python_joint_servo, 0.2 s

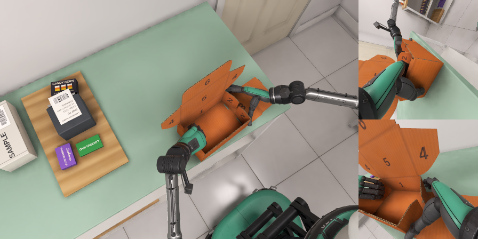R joints 51 58 -55 105 82 -28 50, 554 -96 35, -1 82 -57, 100 1 0, 96, tips 14 -29 112, 22 122 112, 4 123 112, -12 124 111, -29 120 90. L joints 55 39 -39 95 84 -69 -77, 568 103 39, 48 -14 -87, 22 98 -3, 19, tips 14 -28 125, 21 -64 125, 4 -60 125, -13 -59 121, -27 -60 109. Torso joints 229. Base. Camera 393 317 962, 26 -24 -94, -63 -78 2
right.servo_j([0.891, 1.010, -0.958, 1.838, 1.423, -0.482, 0.870])
right.gripper.move(0.096)
right.move_thumb(0.014, -0.029, 0.112)
right.move_index(0.022, 0.122, 0.112)
right.move_middle(0.004, 0.123, 0.112)
right.move_ring(-0.012, 0.124, 0.111)
right.move_little(-0.029, 0.120, 0.090)
left.servo_j([0.955, 0.682, -0.689, 1.658, 1.473, -1.212, -1.348])
left.gripper.move(0.019)
left.move_thumb(0.014, -0.028, 0.125)
left.move_index(0.021, -0.064, 0.125)
left.move_middle(0.004, -0.060, 0.125)
left.move_ring(-0.013, -0.059, 0.121)
left.move_little(-0.027, -0.060, 0.109)
torso.move(0.229)
base.move(0.000, 0.000, 0.000)

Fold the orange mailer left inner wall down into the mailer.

right.servo_j([0.890, 1.006, -0.962, 1.842, 1.380, -0.472, 0.910])
right.move_thumb(0.015, -0.022, 0.117)
right.move_index(0.021, 0.119, 0.114)
right.move_ring(-0.012, 0.123, 0.111)
right.move_little(-0.029, 0.118, 0.092)
left.servo_j([0.955, 0.680, -0.691, 1.659, 1.474, -1.213, -1.347])
left.gripper.move(0.005)
left.move_thumb(0.015, -0.037, 0.123)
left.move_little(-0.027, -0.061, 0.109)
